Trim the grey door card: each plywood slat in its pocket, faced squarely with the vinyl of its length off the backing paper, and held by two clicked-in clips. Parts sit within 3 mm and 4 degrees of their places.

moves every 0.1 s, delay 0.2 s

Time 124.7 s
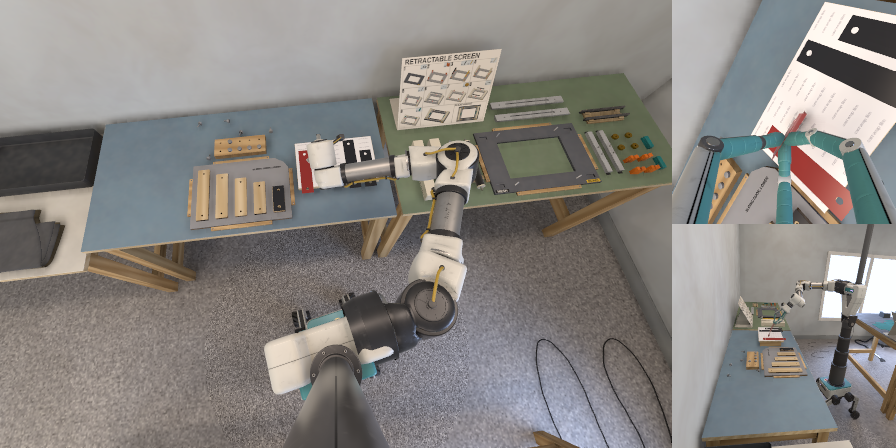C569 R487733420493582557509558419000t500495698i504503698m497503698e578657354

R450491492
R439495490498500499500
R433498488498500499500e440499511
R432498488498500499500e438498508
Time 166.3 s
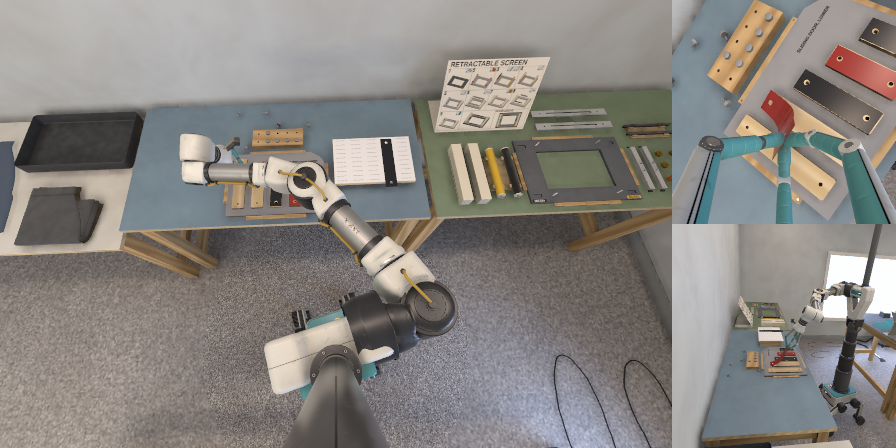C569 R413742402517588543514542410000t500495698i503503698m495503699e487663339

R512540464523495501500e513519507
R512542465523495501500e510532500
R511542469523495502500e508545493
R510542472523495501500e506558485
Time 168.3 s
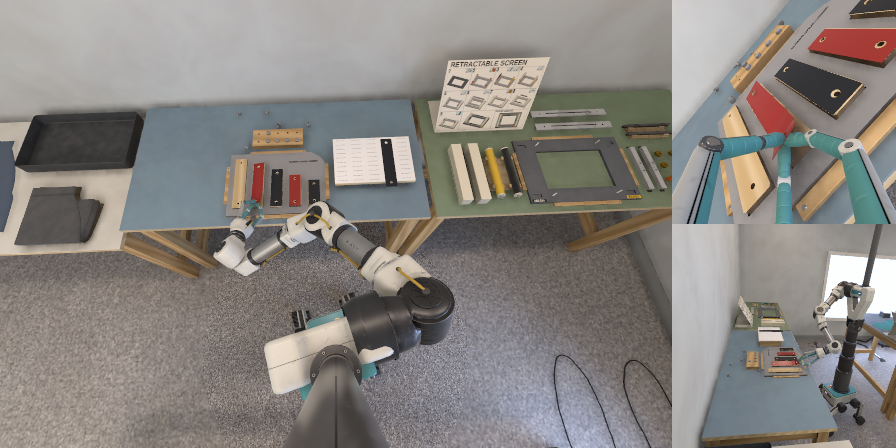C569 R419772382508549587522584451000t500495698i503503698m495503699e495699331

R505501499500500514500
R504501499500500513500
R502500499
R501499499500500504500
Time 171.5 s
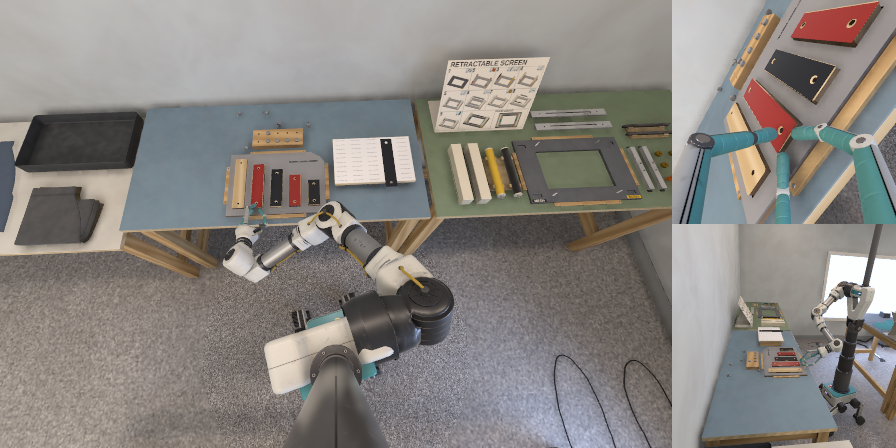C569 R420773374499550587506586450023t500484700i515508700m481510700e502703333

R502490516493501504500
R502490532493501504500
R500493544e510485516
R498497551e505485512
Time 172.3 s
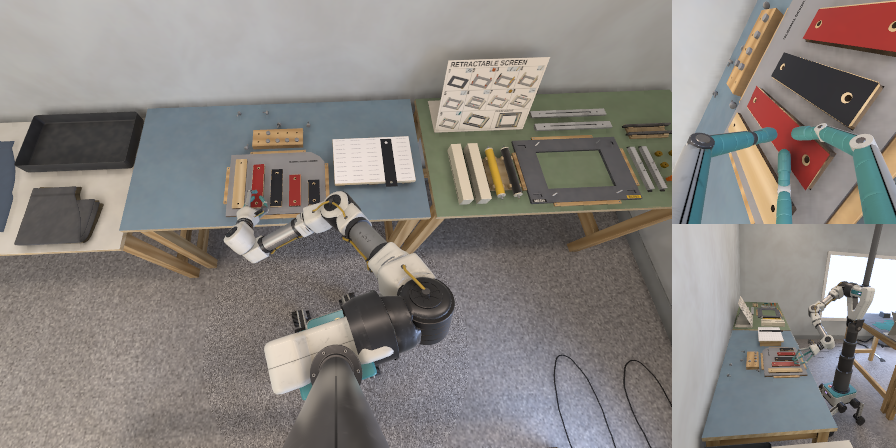C569 R420771393498556583502583444020t500484700i515508700m485509699e506697339

R500507498i500501500
R501504486
R501502474
R501501465i500504501m500504501
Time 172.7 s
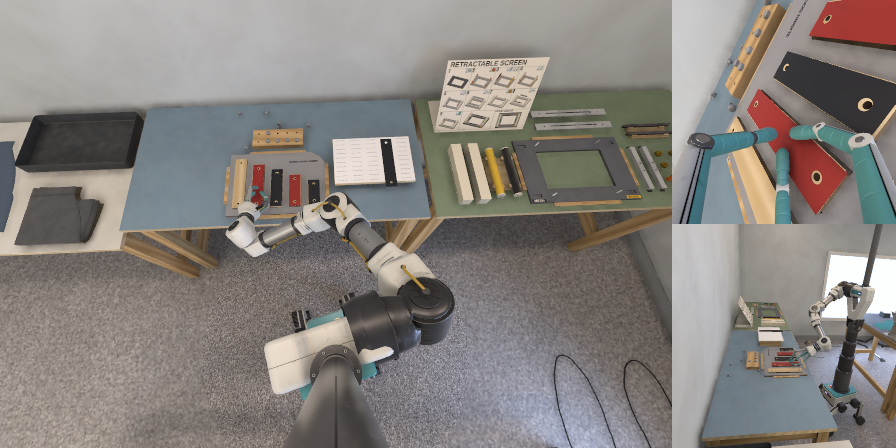C569 R420774395498556583502583444018t500484700i514505699m486505699e506698338

R501501463i501505501m499505502
R501501473i501506501m499506502
R500501484i501506501
R500501492i501507501m499507501
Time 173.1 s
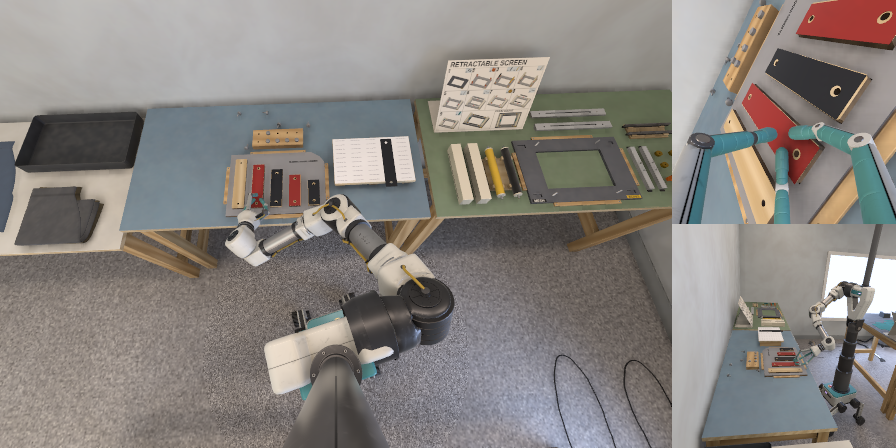C569 R420774386497556583502583444017t500484700i514505699m486505699e506701337

Rm499507501
Ri501508501m499508501
hold
R500499497t500498500i503509502m497509501
R500494497m497509501
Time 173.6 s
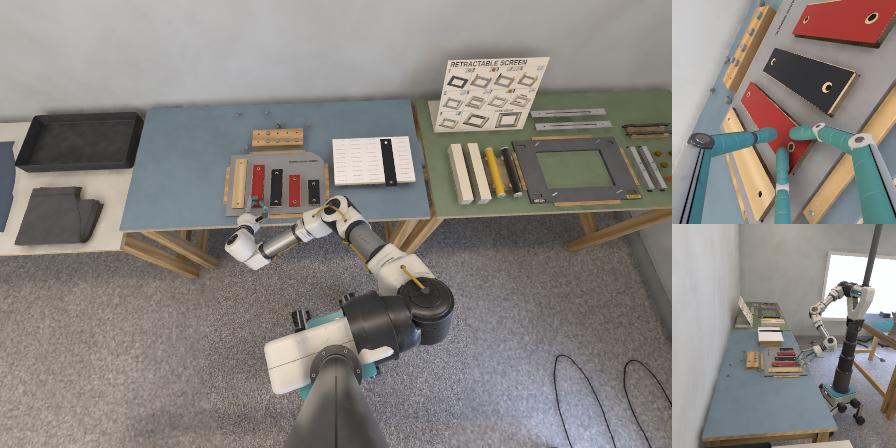C569 R420773384497556583502583445018t500484700i514507699m486506699e506701337

R502482497i504509502m497509501
R506466497i504507501m497507501e510482516
R518456499i502500500m499500500
R536458501500500500500i499495499m501495499
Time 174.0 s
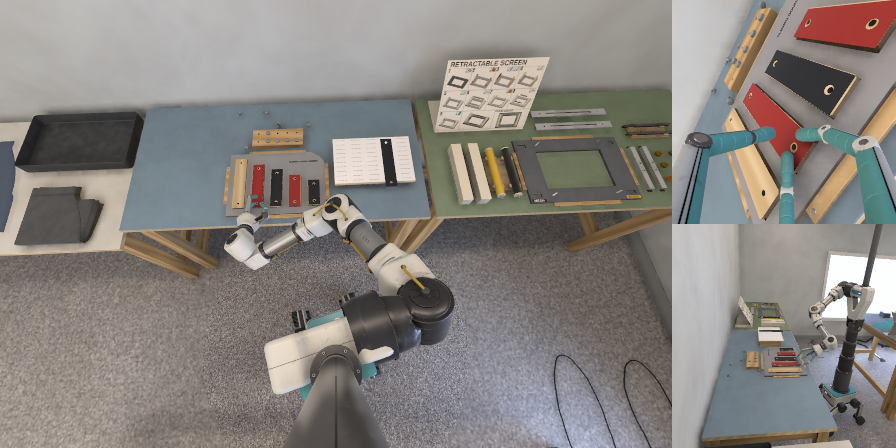C569 R421769384497556583502583444029t500482700i517515701m484515700e508699339

R553470502499500500500i498494499m501494499
R565483502
R570492503
R572497502
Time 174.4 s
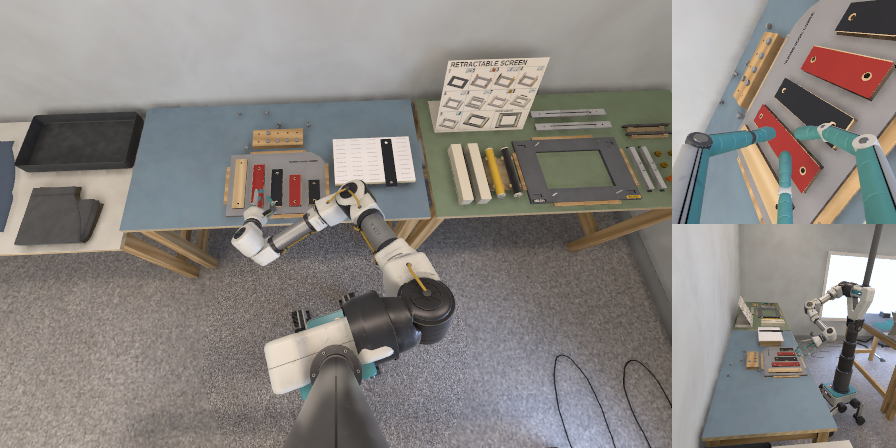C569 R436758384497557582502582443024t500482700i516510700m484510700e523693348

R572498502499501499500e566491512
R572499502e567488509
R571499502
R572500502499500500500
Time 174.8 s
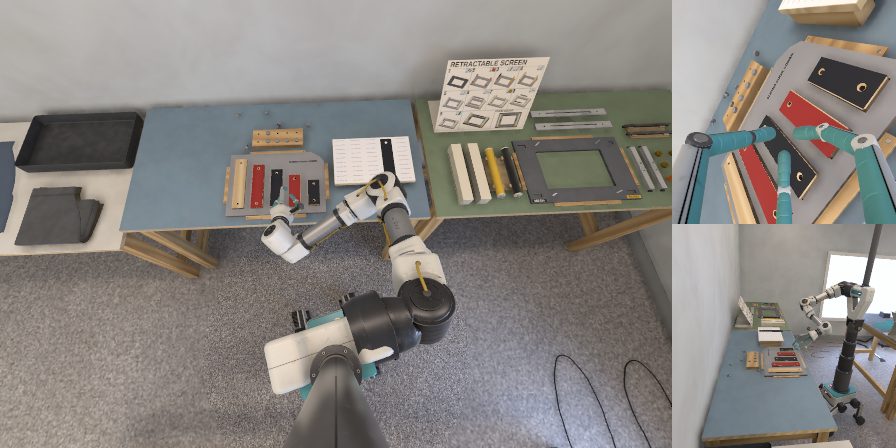C569 R462757385497558582502582442024t500482700i516510700m484510700e545691352

R572499502499500500500
R572498502
R571498502e570481487
R571498502499501499500e570478483
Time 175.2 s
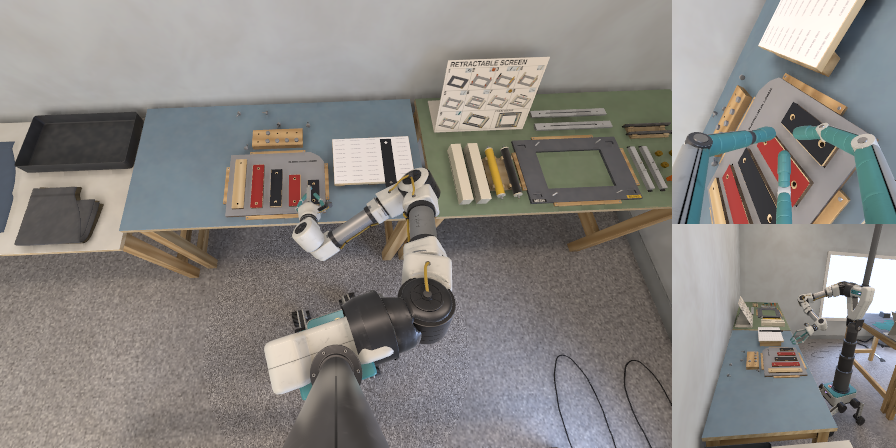C569 R483758386496559581502581441024t500482700i516510700m484510700e568686351

R571499502e572478477
R572499502e576486465
R572499502499500500500
R572498502
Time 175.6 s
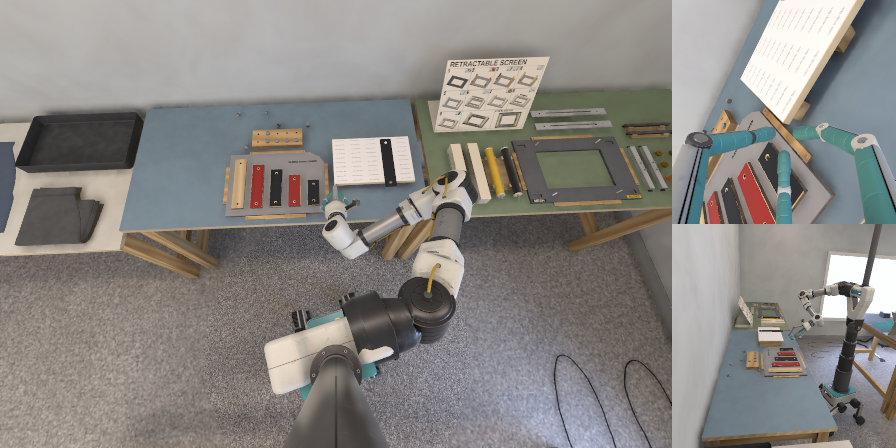C569 R507758387497560580502580440024t500482700i516510700m484510700e591680343

R571498502499500500500e568477450
R571499502e565477444
R572499502
R572498502499500500500
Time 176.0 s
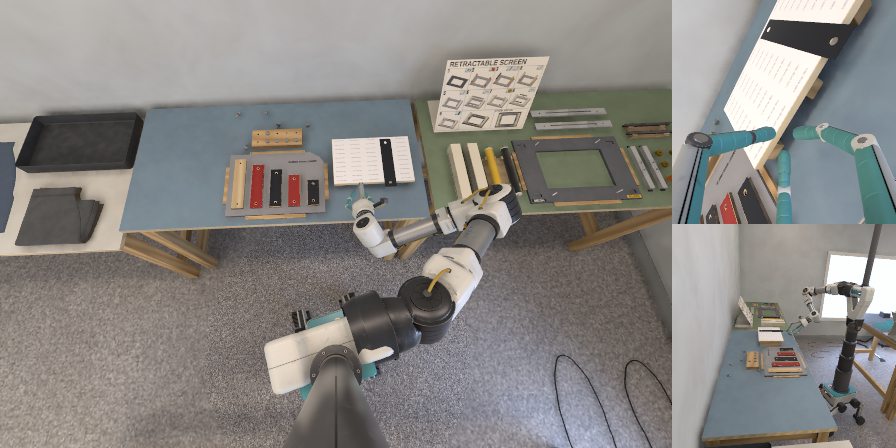C569 R530758388497561579502579439024t500482700i516510700m484510700e613674327

R567498502
R558498502
R542498501
R523498500
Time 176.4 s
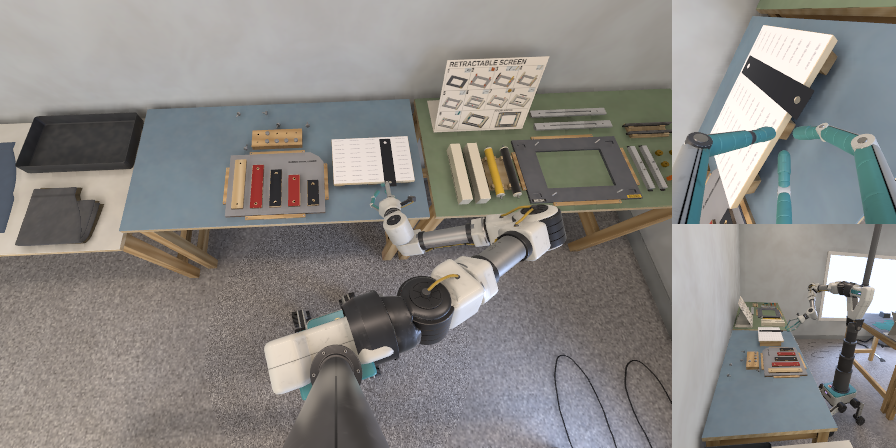C569 R553758389497561579502579439024t500482700i516510700m484510700e627665310

R509499499
hold
R500499499500500499500
hold
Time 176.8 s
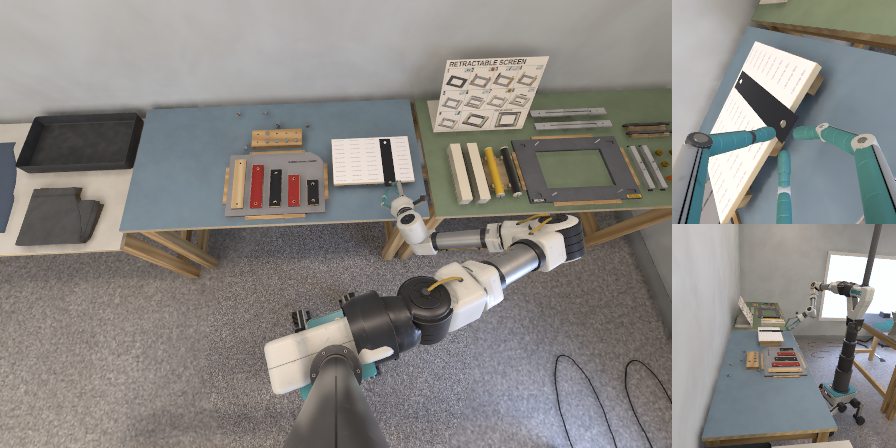C569 R559758389497562579502579439024t500482700i516510700m484510700e630663305

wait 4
R499498499
R498498499
hold
hold
hold
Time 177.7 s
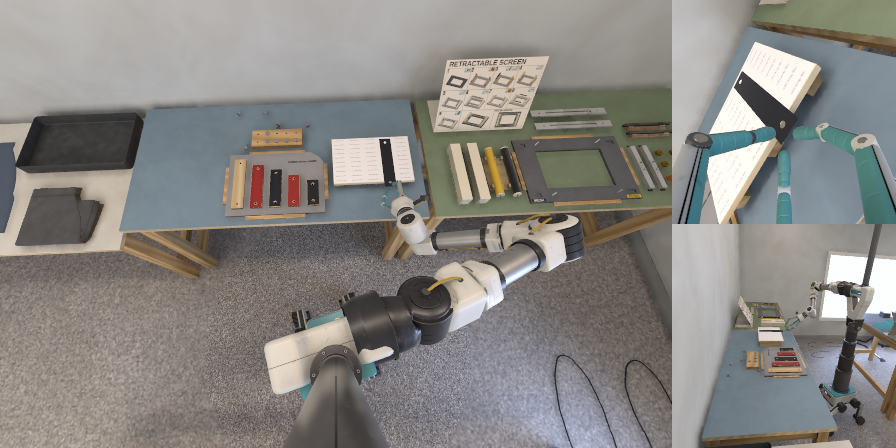C569 R559758389497562579503579438024t500482700i516510700m484510700e630663305

R499505500505500500500
R500512501510500501500
R500522503516500501500
R499527504520500501500
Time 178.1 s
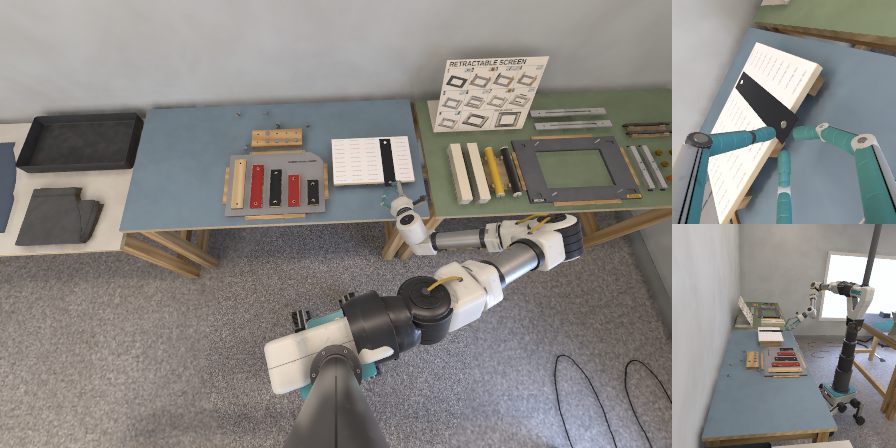C569 R559759390498558581503581442024t500482700i516510700m484510700e629664307

R497525508518499501500
R496519513514499501500
R497511516509499501500
R498505516
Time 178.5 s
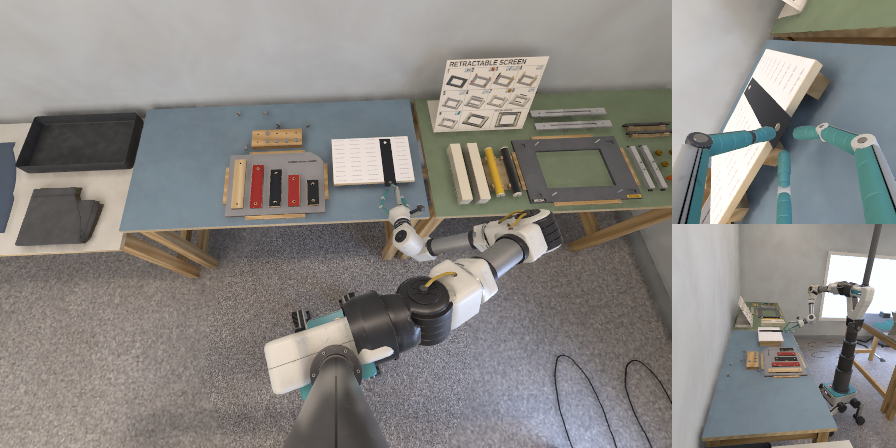C569 R558767394496540592502592460024t500482700i516510700m484510700e623674314

R499501511
hold
hold
hold
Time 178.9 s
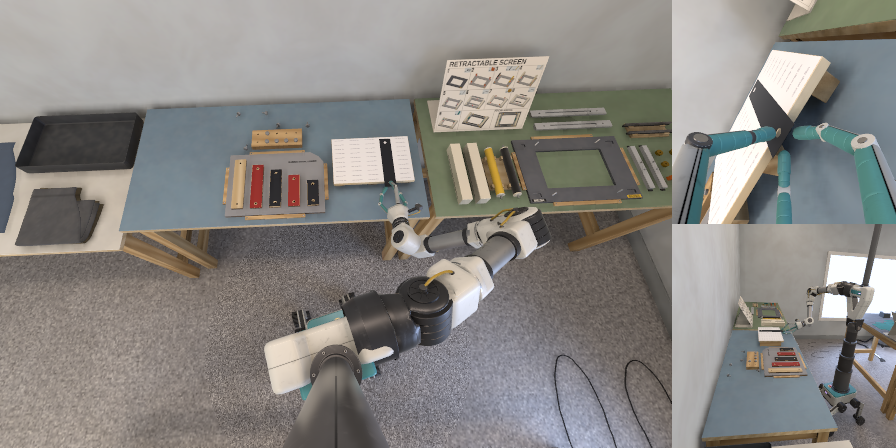C569 R558768398496537593502593463024t500482700i516510700m484510700e621676316

hold
Rt500506500i495497500m504497500
R499498498
R499497498t500506500i495497500m504497500
R499496499t500506500i495497500m504498500
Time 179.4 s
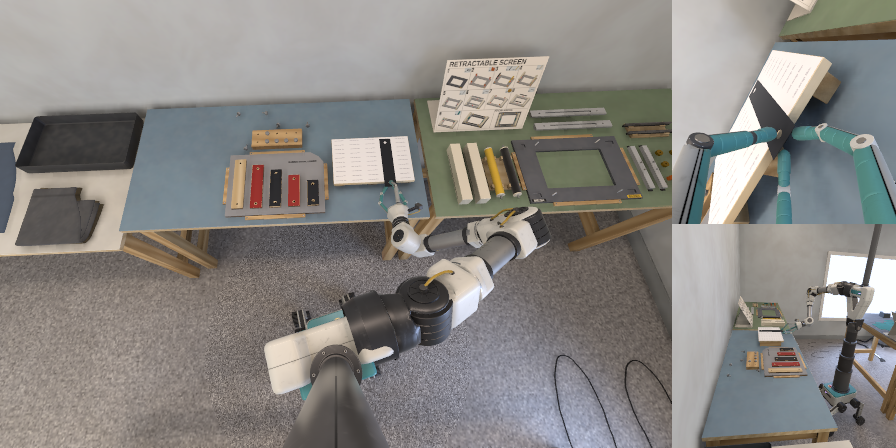C569 R558768398496537593502593463016t500487700i512508700m487507700e621676316

R500496499t500505500i495497500m504498500
R500496499t500506500i495497500m504498500
Rt500506500i495496500m504498500
R499496499t500501500m505497500
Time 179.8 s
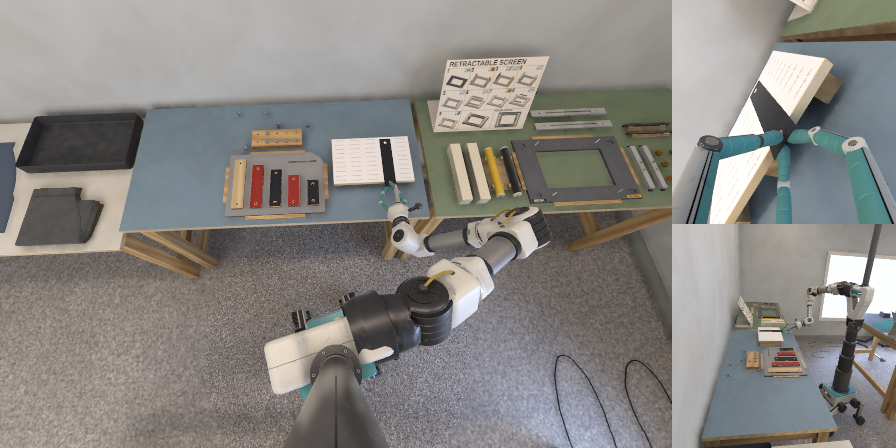C569 R558767398496537593502593463005t500493700i507505700m491505700e621675315

Ri496497499
R499496500499501500500m506496500
R500487507496501499500t500508497i493495496m507496497
R499477514492500499500t500516494i483490492m516491492
